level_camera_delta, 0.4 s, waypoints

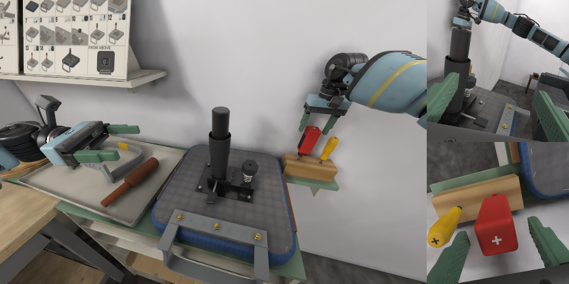R 370 264 458, -2 100 3, -97 -2 24, 70. L -200 181 263, 100 1 2, 2 0 -100, 90. Base. Head 0 35. Camera 485, 0 57 82, 100 0 0

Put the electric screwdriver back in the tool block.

R504438455500500500500 L500500500 B500500500
